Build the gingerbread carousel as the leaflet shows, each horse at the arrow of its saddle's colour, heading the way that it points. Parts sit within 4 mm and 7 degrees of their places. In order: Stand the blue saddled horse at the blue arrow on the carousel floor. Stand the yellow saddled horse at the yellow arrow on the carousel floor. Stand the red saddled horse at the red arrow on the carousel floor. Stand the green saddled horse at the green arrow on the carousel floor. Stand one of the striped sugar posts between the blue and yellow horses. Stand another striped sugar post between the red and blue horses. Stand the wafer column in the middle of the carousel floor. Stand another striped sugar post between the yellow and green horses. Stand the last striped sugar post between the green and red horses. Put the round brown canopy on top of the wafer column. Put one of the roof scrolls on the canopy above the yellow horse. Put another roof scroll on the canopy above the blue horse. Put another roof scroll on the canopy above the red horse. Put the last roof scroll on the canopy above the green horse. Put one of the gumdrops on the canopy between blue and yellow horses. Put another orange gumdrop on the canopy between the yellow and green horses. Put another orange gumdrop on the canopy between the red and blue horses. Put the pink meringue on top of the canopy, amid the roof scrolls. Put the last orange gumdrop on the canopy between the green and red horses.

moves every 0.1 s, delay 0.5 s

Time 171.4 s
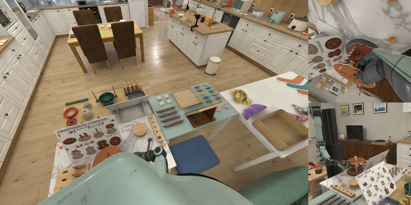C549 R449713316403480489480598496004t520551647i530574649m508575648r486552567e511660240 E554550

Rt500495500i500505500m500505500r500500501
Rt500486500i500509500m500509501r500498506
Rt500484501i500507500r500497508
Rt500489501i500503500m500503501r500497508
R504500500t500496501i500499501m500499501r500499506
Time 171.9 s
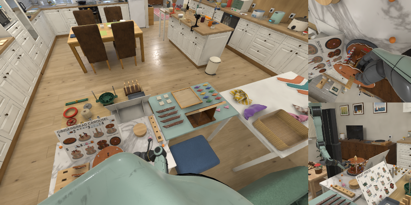C549 R449713316403480489480598496008t520549648i530576649m508577648r486552567e511660240 E554550

R512500501i500498501r500500504
R520500502i501497500m500498500
R527500503i501497500m500497500r500500501
R528500504i500497500m500497500r500500501
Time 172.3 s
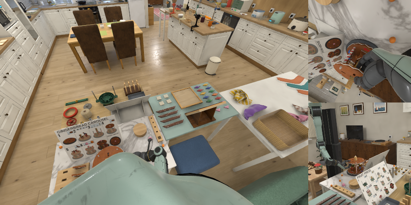C549 R449713316403480489480598496032t519534648i530584649m508585649r486548575e511660240 E554550

R522500503500500500500m500497500
R512500502
R504500500
hold
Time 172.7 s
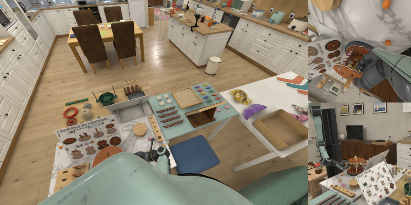C549 R458713316403480490480598496030t519533649i531581650m508582650r486548579e511660241 E554550

R500500500
hold
R500496500t500502500i500498500m500499500
R500488500t501506499i500496499m500497499r500500499
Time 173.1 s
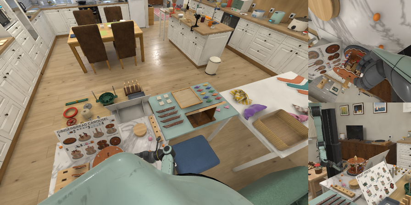C549 R464713317403480490480598496027t519533649i531579650m508580650r486548580e511660243 E554550

R500478500t500502500i500498500m500499500r501500500
R500467500t500499500i500501500
R500462500r500500501
R500462500
R500467500
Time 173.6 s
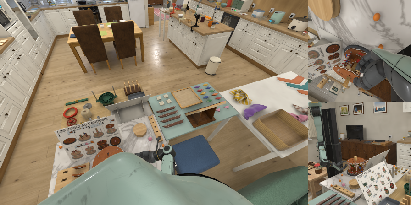C549 R464710317403480490480598495023t520535649i531577650m508578650r486548579e511660242 E554550

R500476500
R500486500
hold
hold
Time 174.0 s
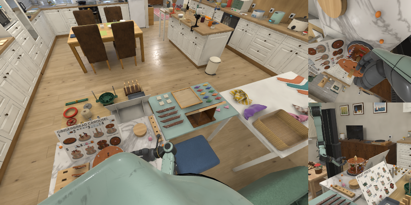C549 R464695317402481490481598496025t520535649i531578650m508578650r487548580e510660237 E554550

hold
B497500500
B489500500
B478500500
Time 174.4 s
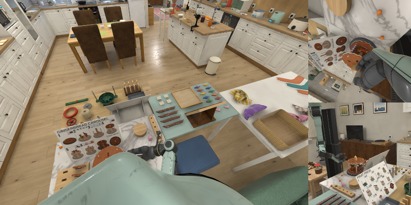C549 R464688317403480490481598496025t520534649i531578650m508578650r487548580e510660236 E554550

B467500500
B458500500
B451500500
B446500500
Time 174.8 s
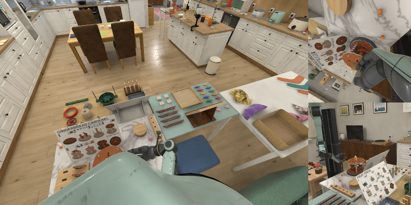C549 R463688317403479490480598495025t520534649i531578650m508578650r487548580e508660236 E554550

B444500499
B445500498
B449500498
B455500499
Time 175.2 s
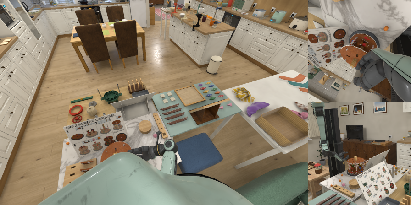C549 R464688317403480489480598496025t520534649i531578650m508578650r487548580e510660237 E554550

B464500500
B475500501
B486500501
hold
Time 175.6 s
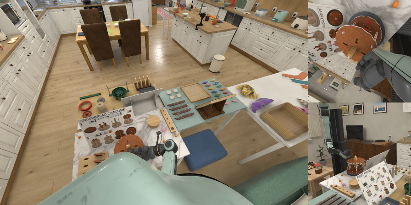C549 R464688317403480490480598496025t520534649i531578650m508578650r487548580e510660237 E554550

hold
hold
hold
hold
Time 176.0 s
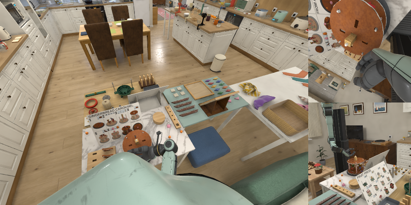C549 R464688317403480490480598496025t520534649i531578650m508578650r487548580e510660237 E554550

R496495499505496500500
R493491500510491500500
R487491500515487501500
R481492499519483502500
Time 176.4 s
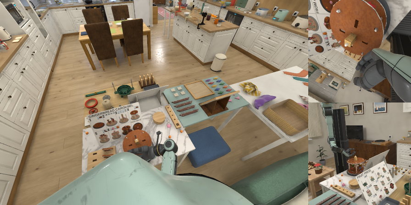C549 R464688317403480490480598495025t520534649i531578650m508578650r487548580e509660236 E554550

R478494498521481502500
R478496498522480503500
R478497497522479504500
R478497497522479504500
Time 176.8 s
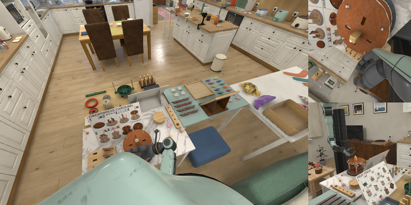C549 R460685316405482475479598507025t520534649i531578650m508578650r487548580e510660239 E554550

R479497498522480505500
R479498498521480506500
R479498497520479506500
R480498497520479506500
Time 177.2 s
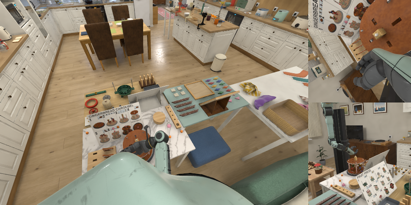C549 R451684314419492442469590531025t520534649i531578650m508578650r487548580e512660248 E554550

R480497497520479507500
R480498496519479508500
R481499495519479509500
R481499495519479510500
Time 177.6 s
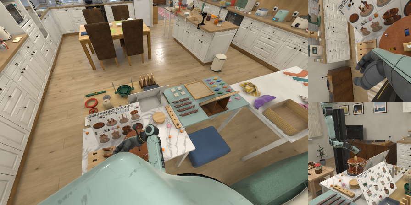C549 R443683312442509419449573545025t520534649i531578650m508578650r487548580e509660258 E554550

R481500495518478510500
R481502495517478510500
R482503495517478511500
R483504495517478511500
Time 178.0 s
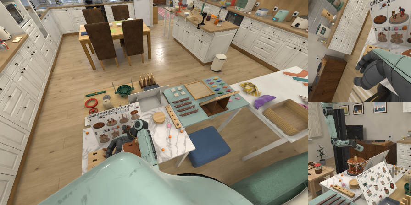C549 R435684309469530410426552543025t520534649i531578650m508578650r487548580e505658267 E554550

R485506494516478511500
R486507494515478512500
R487508494515477513500
R488509494515477513500
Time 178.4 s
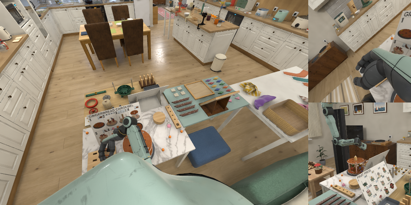C549 R427685307494551414407529524025t520534649i531578650m508578650r487548580e498655274 E554550

R489511494514477513500
R491512495513477513500
R492513495512477514500
R493513495512476514500
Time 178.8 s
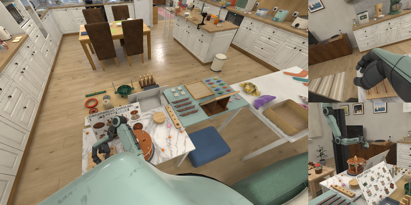C549 R422689306511571430401509494025t520534649i531578650m508578650r487548580e491653278 E554550

R495514496512476514500
R496515496511476514500
R497516496510476515500
R498516497510476515500
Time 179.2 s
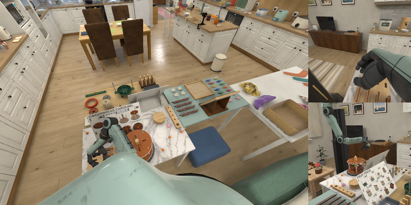C549 R417696304516586452409494459025t520534649i531578650m508578650r487548580e486651280 E554550

R499517497510475515500
R499517497509475515500
R500518498508475515500
R500519499507475514500
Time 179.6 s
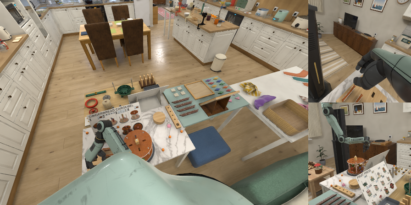C549 R415703303510596473433486427025t520534649i531578650m508578650r487548580e482650280 E554550

R501520499507475515500
R502521500507475515500
R503522499506476514500
R502521500505477513500
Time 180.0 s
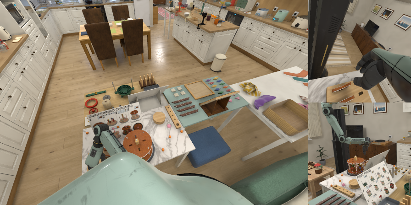C549 R414711303494599488470486406025t520534649i531578650m508578650r487548580e481650279 E554550

R501518500504483510500
R501513500503491506500
R501507500501496502500
hold
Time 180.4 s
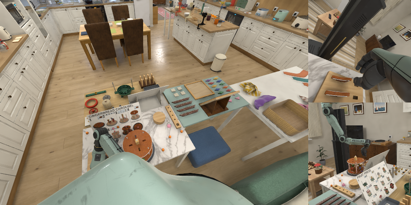C549 R414721303475597492510494401025t520534649i531578650m508578650r487548580e479650278 E554550

R500500500
hold
hold
hold
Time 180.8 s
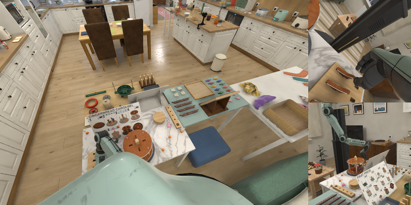C549 R414727303467594490528500404025t520534649i531578650m508578650r487548580e479649278 E554550

hold
R500508500
R500516500
R500523501
R500526502
R501522501
R501515501501500501500
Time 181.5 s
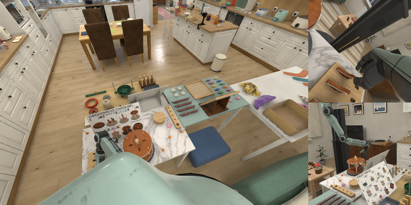C549 R414727303467594490528500404025t520534649i531578650m508578650r487548580e478649279 E554550

R501508500
hold
hold
Rt500502500i500498500m500499500
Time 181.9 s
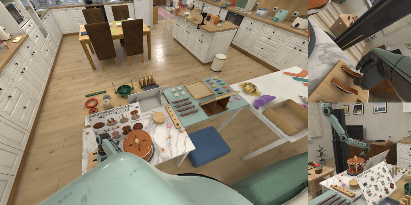C549 R414738303468594490528499404025t520534649i531578650m508578650r487548580e474646283 E554550

Rt500505500i500495500m500495500
hold
Rt500504500i500495500m500495500
Rt500504500i500495500m500495500
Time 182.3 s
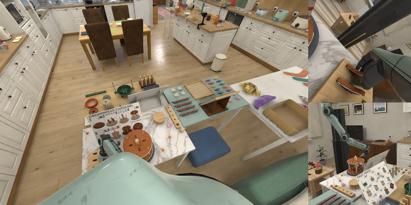C549 R414741303467594491528500404025t520534649i531578650m508578650r487548580e474645283 E554550

Rt500504500i500495500m500495500
Rt500504500i500495500m500495500
Rt500502500i500494500m500495500
Rt500505499i499497499m500498499r500500499
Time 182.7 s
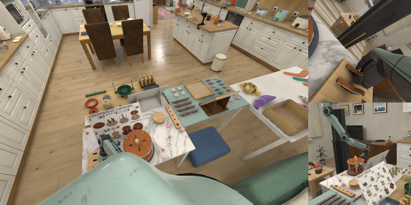C549 R414741303467594491528500404016t520539649i531574650m508574650r487548580e474645283 E554550

Rt501517494i498493497m499494496r500500497
Rt503527489i498489495m499490494r500500496
Rt503528488i498487494m499488493r500500496
R500498500i497485494m499486493r500500496
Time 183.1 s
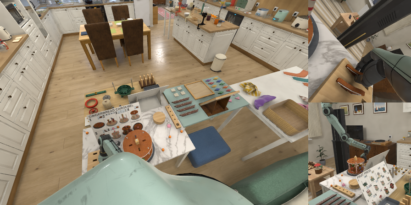C549 R414741303467594491528500404007t520542649i531569651m508568650r487548580e474646283 E554550

R500490500500501500500t503526489r500500497
R500482500500503500500r500500497
R501479499501509500500r500501497
R502479499501515501500
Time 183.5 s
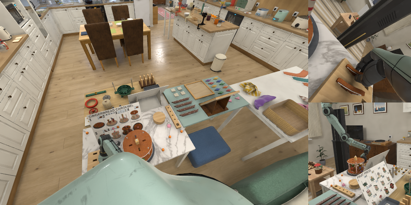C549 R414741303467594491528500404004t520545648i531568650m508568649r487548577e474645283 E554550

R504479500501519502500r500501497
R506478501501522502500
R507478502501525502500
R508478504502527502500r500502498
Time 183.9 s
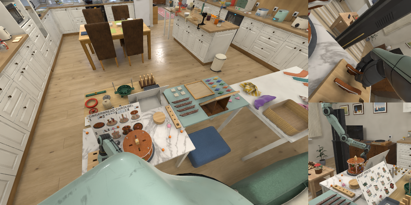C549 R414735304466594492524501403004t519545648i530568650m508568649r487549572e479649279 E554550

R510478506503529502500
R511479507503531502500
R513481508502531501500
R513484509503531501500
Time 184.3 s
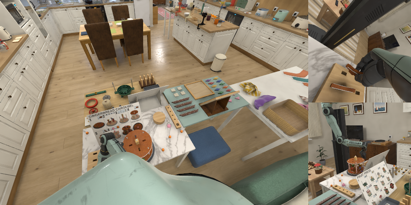C549 R416725304464593505493503400004t519545648i530568650m508568649r487550569e492656268 E554550

R513486510503531500500
R514487510503531500500
R514487511504531499500
R514489512504531499500
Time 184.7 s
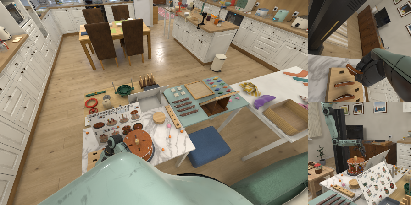C549 R420716308469592524450506414004t519545648i530568650m508568649r487552567e504660255 E554550

R514490512503531499500
R514491513503530498500
R514492514503530498500
R515492515502531498500
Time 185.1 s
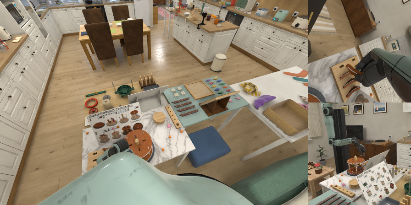C549 R427710313485591539416509447004t519545648i530568650m508568649r487552567e513660244 E554550

R515493515502531498500
R515493515502531497500
R516493516501531497500
R517492518501531497500
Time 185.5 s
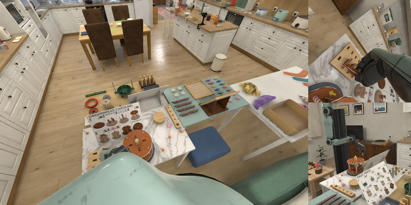C549 R434705320508589544401513491004t519545648i530568650m508568649r487552567e518660239 E554550

R517492518500530496500
R518492519500530496500
R520492520500531497500
R521494521499530497500
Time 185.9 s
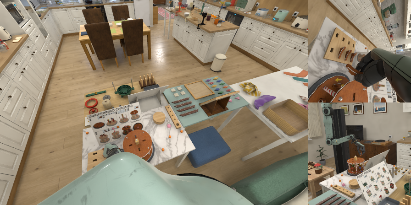C549 R442702326530588536409516538004t519545648i530568650m508568649r487552567e516660242 E554550

R521497521498527497500
R516504515499520497500
R509509508500512498500
R504507502500505499500
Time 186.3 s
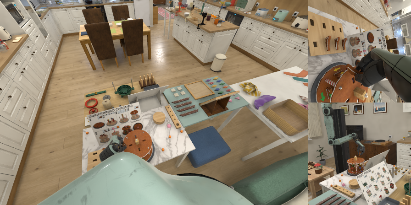C549 R451698333547587517437519575004t520545648i530568650m508568649r487552567e508660249 E554550

hold
R500500500
hold
hold
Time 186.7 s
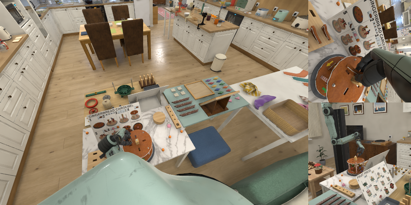C549 R459698340552585498468522592004t520545648i530568650m508568649r487552567e502659255 E554550

hold
hold
R503504500499500501500
R505507501498499501500
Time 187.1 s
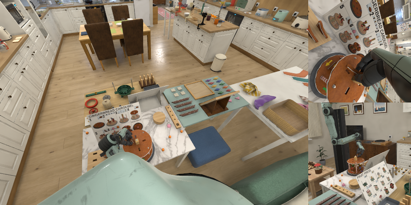C549 R460700340552585497470522593004t520545648i530568650m508568649r487552567e502659256 E554550

R504507501498499501500
R502505501
R500504500
R500504499
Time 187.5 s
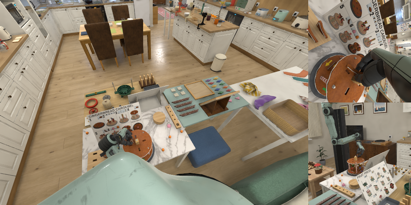C549 R460700340552585496470522593004t520545648i530568650m508568649r487552567e502659256 E554550

R500503499
R499502500
R497502501
R496501502
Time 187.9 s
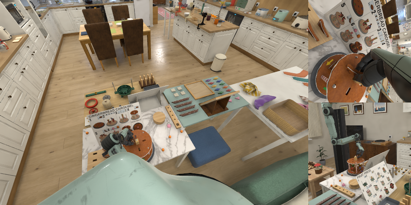C549 R461703341551586495469524592004t520545648i530568650m508568649r487552567e502659255 E554550

R496501500503499502500
R498501498507499504500
R502501496509499507500
R505501496510499509500
